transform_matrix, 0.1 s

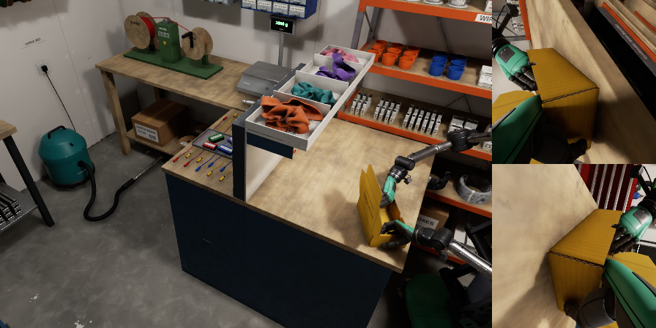R 560 -147 892, 79 1 -61, -12 98 -14, 5, tips 16 37 124, 22 58 125, 4 56 124, -13 54 121, -27 56 109. L 550 60 889, 79 3 -62, 6 99 13, 12, tips 19 -33 124, 22 -61 125, 4 -59 124, -12 -57 121, -27 -59 109. Base. Camera 1021 976 1982, 5 -77 -63, -100 -7 1
right matrix: -0.598 -0.120 0.793 0.560 -0.186 0.982 0.008 -0.147 -0.780 -0.143 -0.610 0.892; gripper: 0.005; thumb: 0.016 0.037 0.124; index: 0.022 0.058 0.125; middle: 0.004 0.056 0.124; ring: -0.013 0.054 0.121; little: -0.027 0.056 0.109
left matrix: -0.615 0.059 0.787 0.550 0.138 0.990 0.034 0.060 -0.777 0.129 -0.617 0.889; gripper: 0.012; thumb: 0.019 -0.033 0.124; index: 0.022 -0.061 0.125; middle: 0.004 -0.059 0.124; ring: -0.012 -0.057 0.121; little: -0.027 -0.059 0.109
base: 0.000 0.000 0.000

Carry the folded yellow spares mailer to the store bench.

right matrix: -0.631 -0.131 0.765 0.561 -0.081 0.991 0.104 -0.147 -0.772 0.004 -0.636 0.891; gripper: 0.000; thumb: 0.017 0.055 0.117; index: 0.021 0.048 0.121; middle: 0.004 0.052 0.123; ring: -0.013 0.053 0.120
left matrix: -0.583 0.063 0.810 0.549 0.128 0.992 0.015 0.064 -0.803 0.112 -0.586 0.881; gripper: 0.034; thumb: 0.015 -0.020 0.125; index: 0.022 -0.072 0.126; middle: 0.004 -0.071 0.125; ring: -0.012 -0.068 0.121; little: -0.028 -0.073 0.109
